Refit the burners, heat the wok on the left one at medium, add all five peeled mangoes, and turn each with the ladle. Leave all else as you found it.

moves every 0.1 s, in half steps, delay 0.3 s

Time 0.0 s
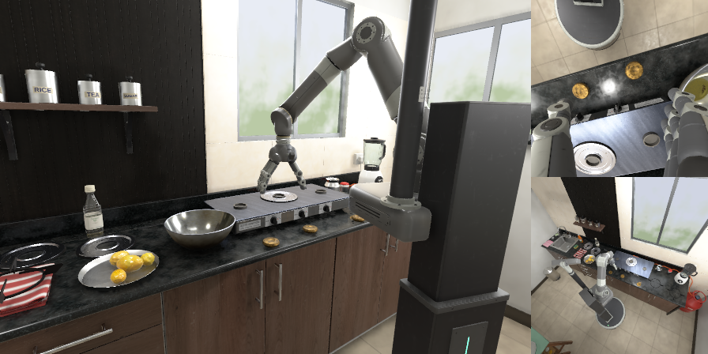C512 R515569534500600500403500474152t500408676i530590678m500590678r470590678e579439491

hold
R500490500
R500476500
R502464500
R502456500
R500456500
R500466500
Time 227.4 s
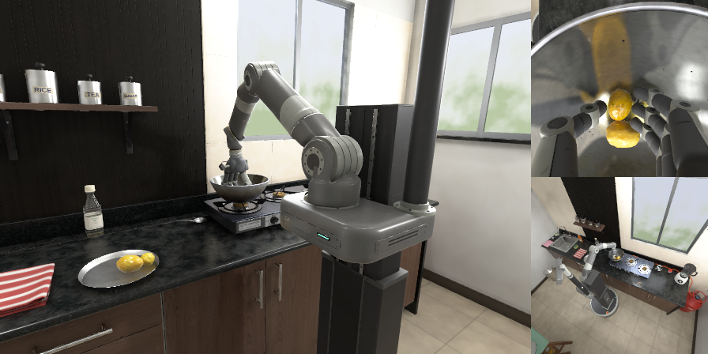C512 R466587569507600496425508566042t500466676i530531678m500532678r470531678e494469492

R500420498t500496500i500504500m500503500r500504500
R492410490t500488500i500512500m500512500r500512500
R483408478498502500500t500483500i500517500m500517500r500517500
R465428457500504500500
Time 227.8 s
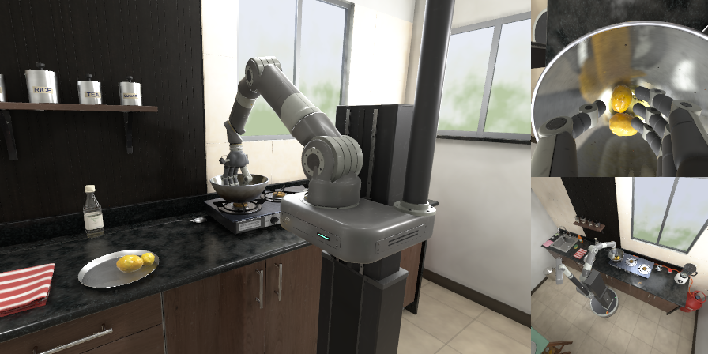C512 R467579569507600496425508566045t500465676i530533678m500533678r470533678e495465490

R448458437500508502500
R432480418500508500500
R425488406500508500500
R423492402500506500500
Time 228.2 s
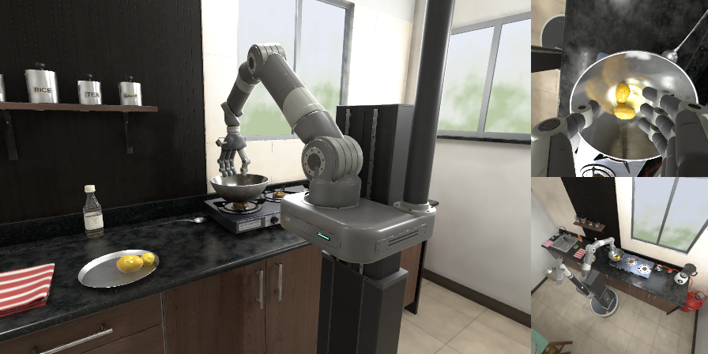C512 R463560564506600496426507567074t500451676i530548678m500548678r470548678e497457482

R425496404500504500500
R424500408500506502500e487486460
R424500408500506502500e489488462
R425498404500506502500
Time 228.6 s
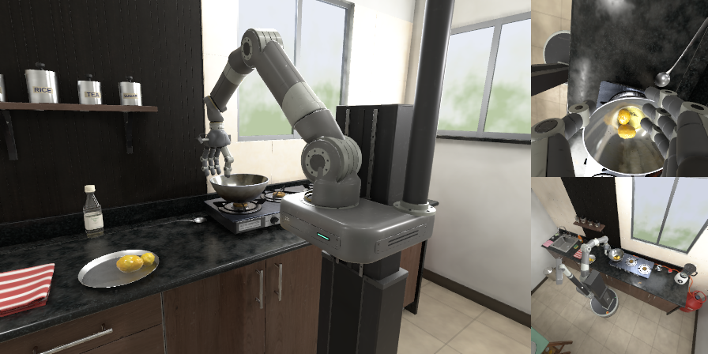C512 R447557544505600496430506572079t500447676i530550678m500550678r470550678e493451469

R421498400500508502500
R421500400500508500500
R421500402500506502500
R421500402500506502500
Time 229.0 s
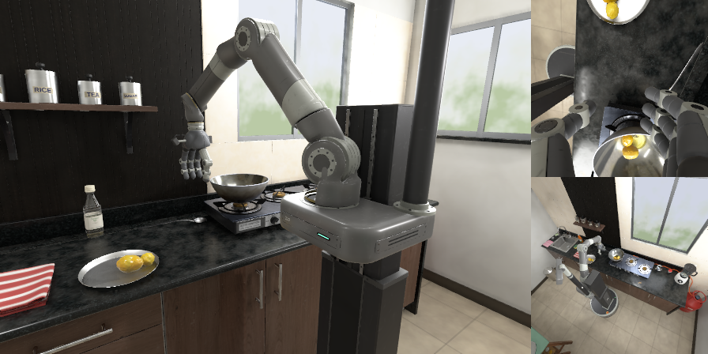C512 R430556523503600497434505575080t500447676i530550678m500550678r470550678e490448460

R421502400500508502500
R421510400502508502500
R423522404502508502500
R428544410500508502500
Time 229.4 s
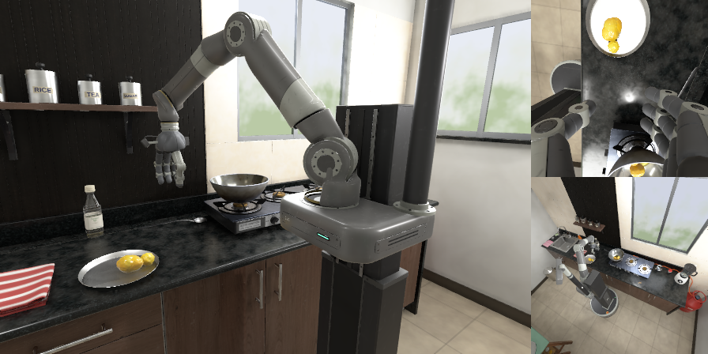C512 R412556500503600497438504579080t500447676i530550678m500550678r470550678e484448450

R434566418500508502500
R444588432502508504500
R455602447502508504500
R471608461502508504500
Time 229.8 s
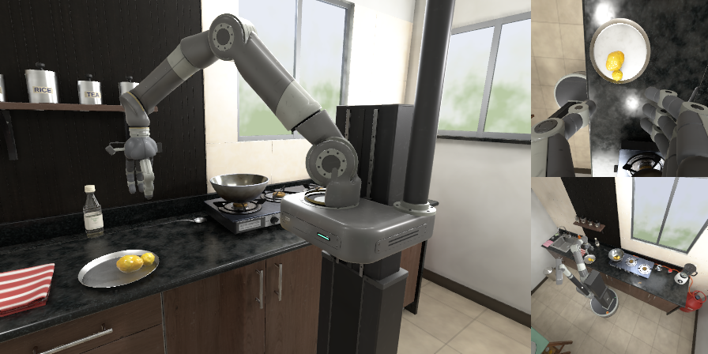C512 R395562479502600498444503583080t500447676i530551678m500551678r470550678e475453442

R481606473500508504500e462548501
R488584484500506502500e472540505
R492558494
R496530498
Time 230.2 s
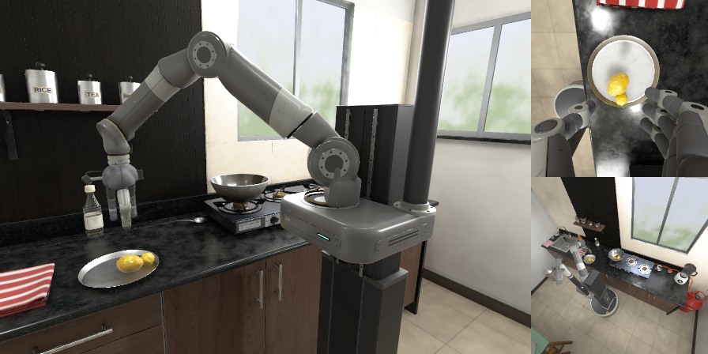C512 R384584466501600500449501586080t500447676i530551678m500551678r470550678e464464437

hold
hold
R502498500500500502500
hold
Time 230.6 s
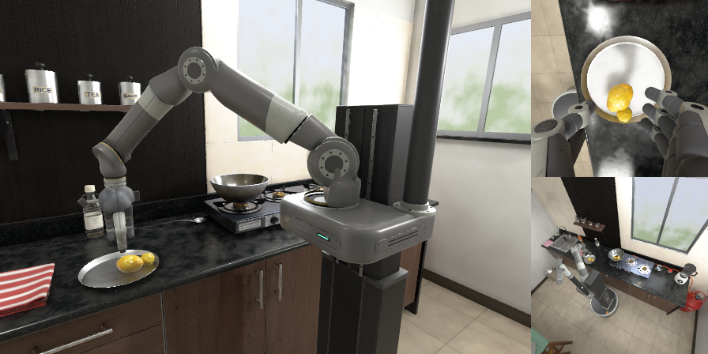C512 R382598463501600500451501587080t500447676i530551678m500551678r470550678e459472438

R500500500
hold
hold
R512518506502502500500
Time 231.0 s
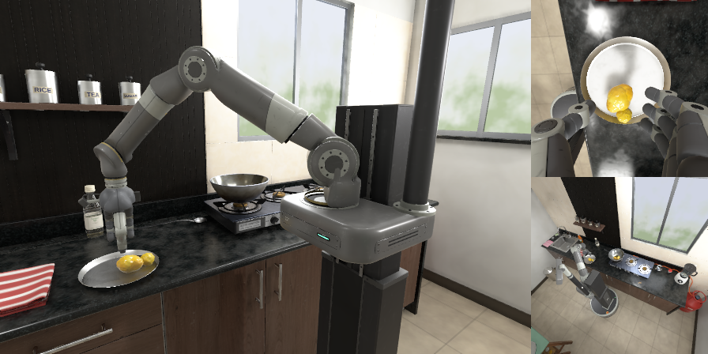C512 R382597463500600500451500587080t500447676i530551678m500551678r470550678e459471438

R520540513504502502500
R520552515504500502500
R518554512504500500500
R512554506
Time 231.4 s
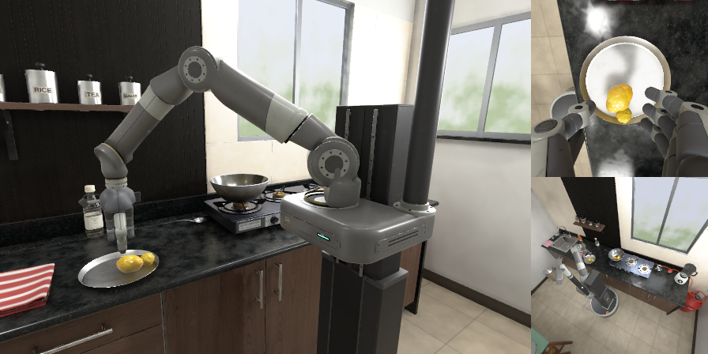C512 R383599464500600500452500588080t500447676i530551678m500551678r470550678e459471438

R504550500
R502546500
R500538500500500502500
R500520500
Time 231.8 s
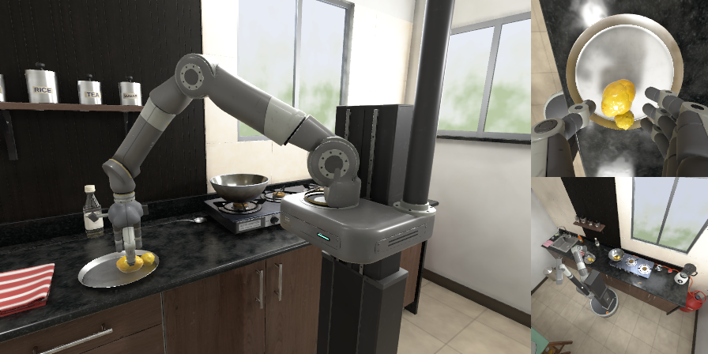C512 R387611467499600503452497588080t500447676i530551678m500551678r470550678e456476439

R500506500
hold
Rt500504500i500496500m500496500r500496500
Rt500512500i500488500m500488500r500488500
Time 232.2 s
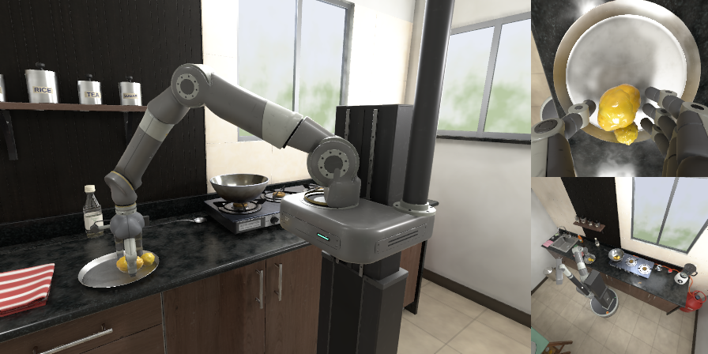C512 R387619467499600503452497588080t500447676i530551678m500551678r470550678e454481440

Rt500512500i500488500m500488500r500488500
Rt500512500i500488500m500488500r500488500
Rt500512500i500488500m500488500r500489500
Rt500502500i500499500m500498500r500499500
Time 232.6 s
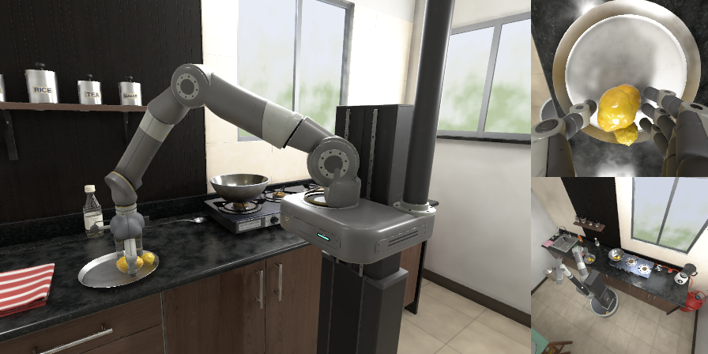C512 R387619467498600503452497588072t500451676i530546678m500547678r470546678e454481440

Rt500506499i500497500m500496499r500499500
Rt500509498i500496499m500494498r500499499
hold
hold
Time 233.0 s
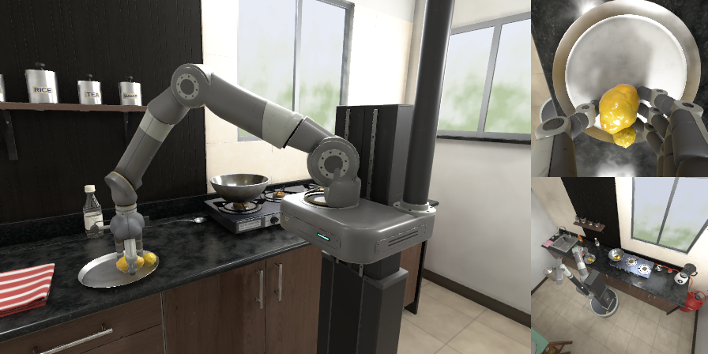C512 R387619467498600503452497588057t500458676i530537679m500539679r470534678e454481440

Rr500499500
hold
R500496500
R500488502494500496500
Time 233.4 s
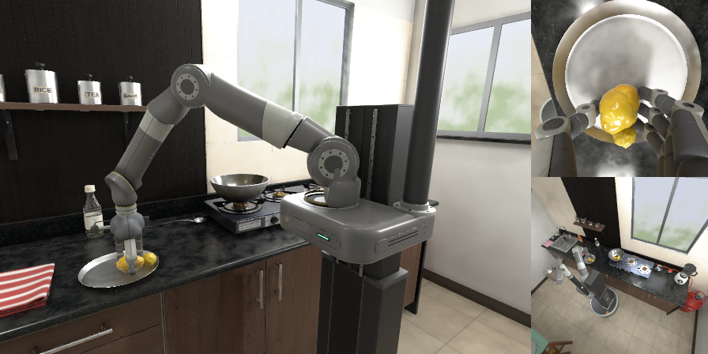C512 R387619467499600503452497588056t500460676i530537678m500539678r470533677e454481440

R500478502488500494500
R498472504484500492500
R498470502482500492500
R498470500482500492500
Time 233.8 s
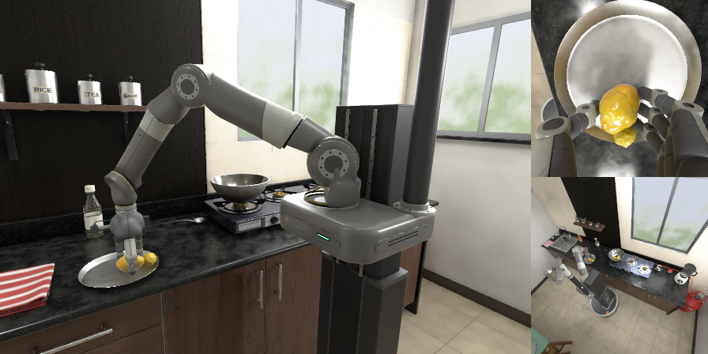C512 R387618466500600501452499588056t500460676i530537678m500539678r470533677e454481441

R500472502484500492500
R500482502490500494500
hold
hold
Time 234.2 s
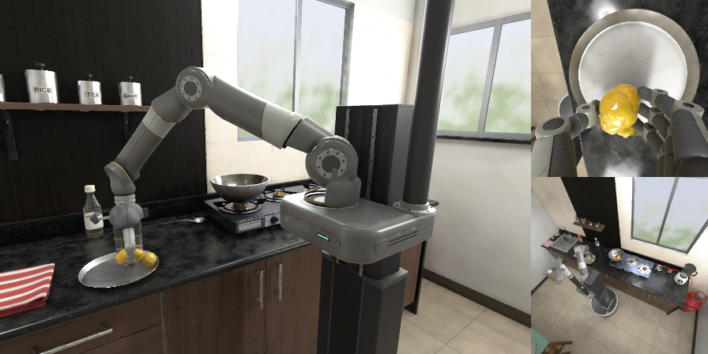C512 R386612467506599489453513587056t500460676i530537678m500539678r470533677e454482447

hold
hold
hold
R502478500
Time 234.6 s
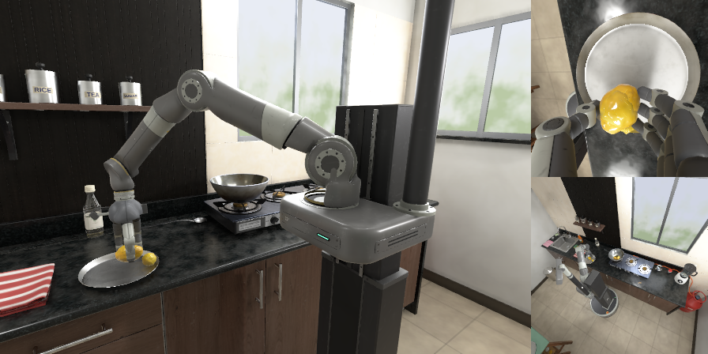C512 R386610467509598485453518586056t500460676i530537678m500539678r470533677e454483449

R502458502
R504438504500502502500
R506426506500504500500
R508410512500506500500
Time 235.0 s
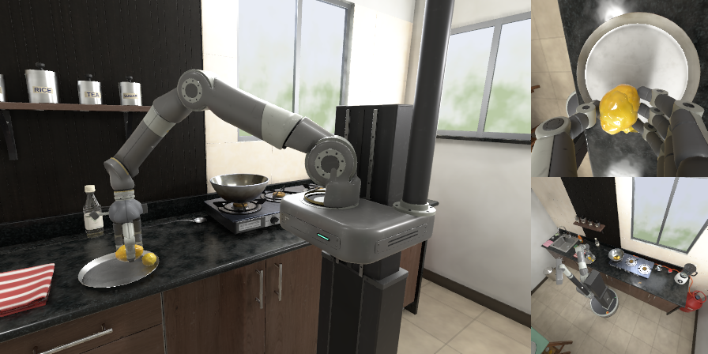C512 R387610467509598484453518586056t500460676i530537678m500539678r470533677e455482449

R510402514500508500500
R512398516502510500500
R514400518502510498500
R517404524500508498500
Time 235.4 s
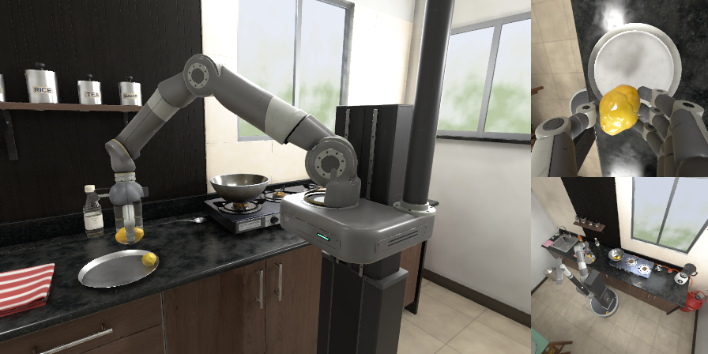C512 R388593469507599484455517588056t500460676i530537678m500539678r470533677e460472448

R523408537500510500500
R533420551500512500500
R540432561500510498500
R546448571502510498500
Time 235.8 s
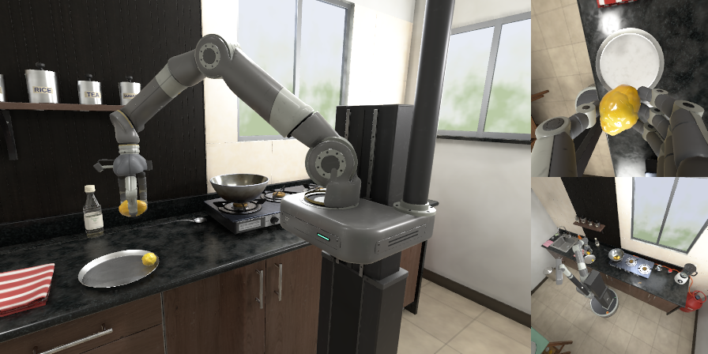C512 R391571473506599485462516591056t500460676i530537678m500539678r470533677e469461446

R550464579502510500500e531480529
R556478582500510500500
R558488584500508498500
R554494583502508498500
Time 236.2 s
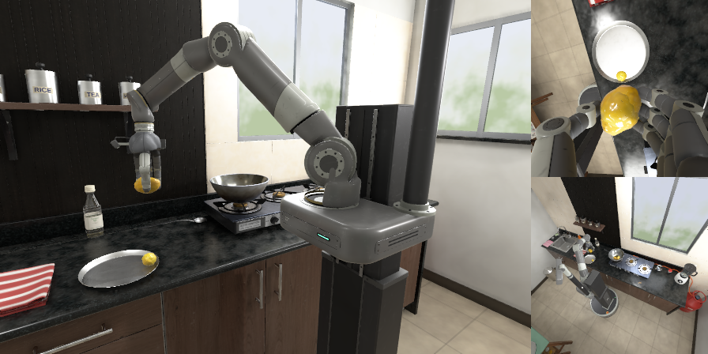C512 R399556486504599486470515594056t500460676i530537678m500539678r470533677e477454449

R554498585502510500500
R558498586502510500500
R558498586502508500500
R554498585502508500500
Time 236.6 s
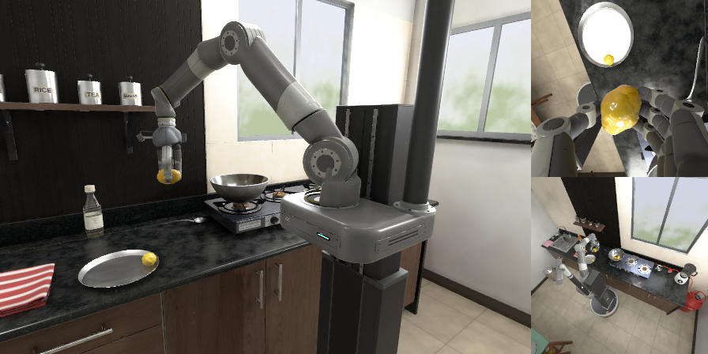C512 R411553505504599486477514596056t500460676i530537678m500539678r470533677e482452456

R554498583502508500500
R556498584502508500500
R556498582502508500500
R552498577502508500500
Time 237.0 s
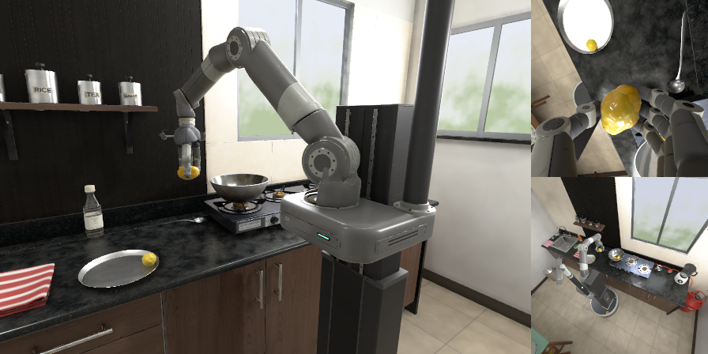C512 R424553524502599487483513598056t500460676i530537678m500539678r470533677e485453464

R548498575502508500500
R552500579502506500500
R556500584502506500500
R556504586502508500500
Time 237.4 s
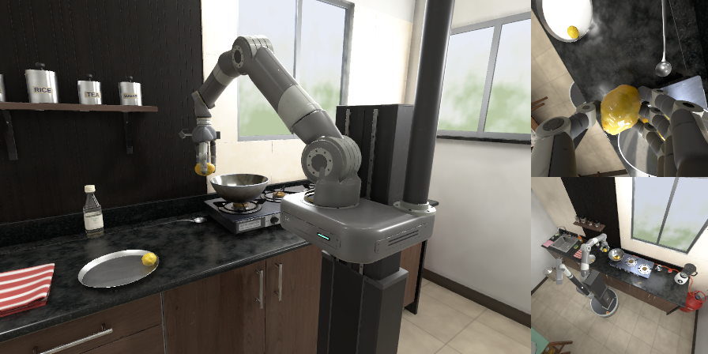C512 R436553543501599488490512599056t500460676i530537678m500539678r470533677e487456472

R554506581502508500500
R544510567502508500500
R535516553502510500500
R527528539502508502500
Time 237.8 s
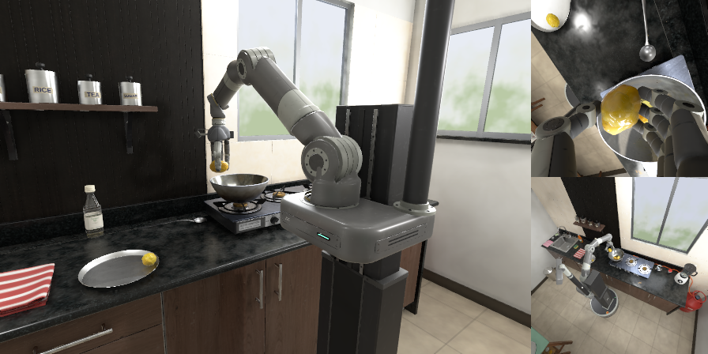C512 R448553561501599488495512599056t500460676i530537678m500539678r470533677e490463483

R519540529502506502500
R512548518
R508550510
R504552502e500514512
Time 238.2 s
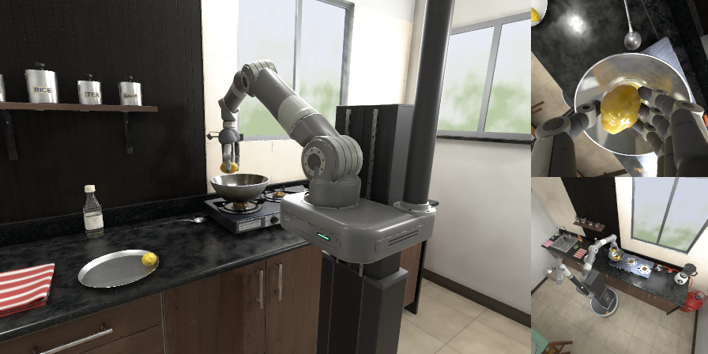C512 R456558574500599489501511599056t500460676i530537678m500539678r470533677e492470492

R502552500e500514512
R500554500e496518510
R500552500e496518510
R500544500
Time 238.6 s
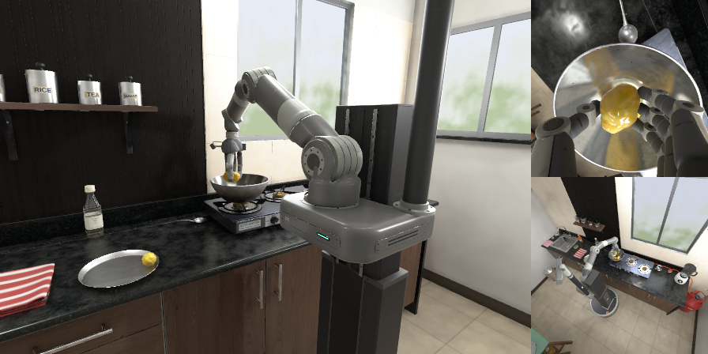C512 R458569577500599489503511599056t500460676i530537678m500539678r470533677e492475495

R502534498
R500516498
hold
R500498500
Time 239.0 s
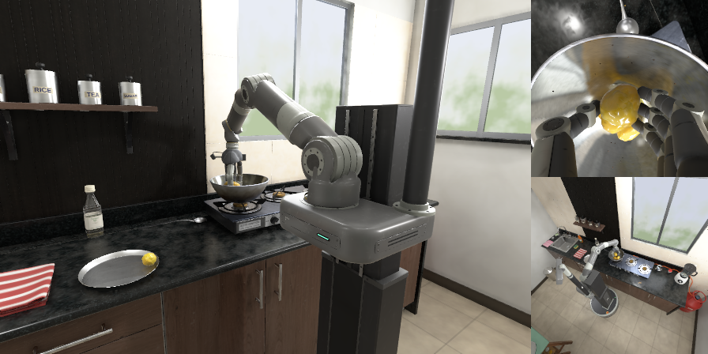C512 R458581577500599489503511599056t500460676i530537678m500539678r470533677e491479497

hold
hold
hold
Rt500506499i500497499m500494499r500501500
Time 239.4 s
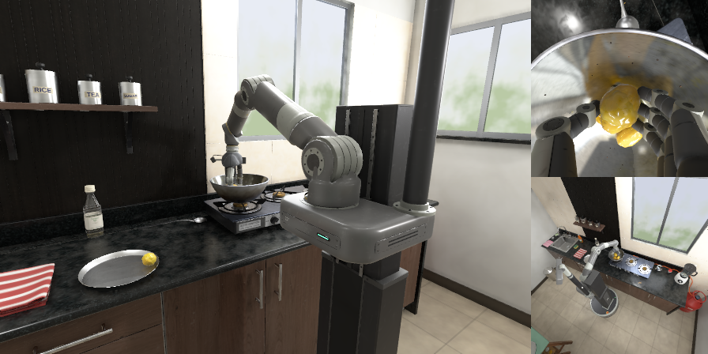C512 R458584577499599489503511599056t500460676i530537678m500539678r470533677e491480498

Rt500501500i500501500m500499500r500505501
Rt500496500i500505500m500503500r500510501
Rt500494500i500506500m500505500r500510501
Rt500494500i500506500r500507500
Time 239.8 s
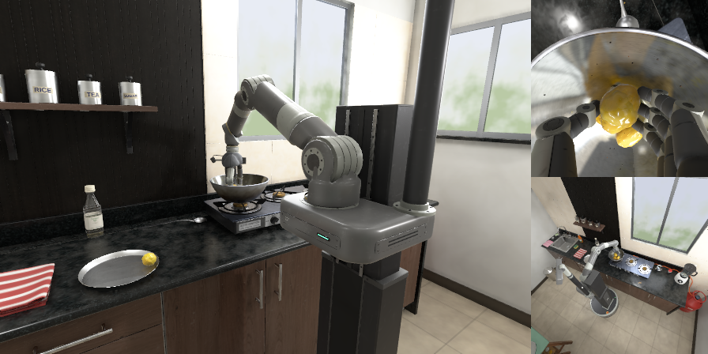C512 R458584577499599489503511599056t500460676i530537678m500539678r470533677e491480498

Rt500496500i500503500
Rt500498500
hold
hold
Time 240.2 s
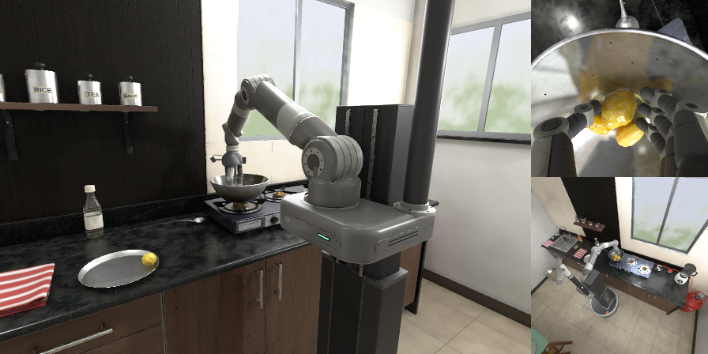C512 R458584577499599490503510599065t500455676i530543678m500543678r470543678e491480498

hold
R500488500t500498500i500502500m500502500r500502500
R498466500
R496444500
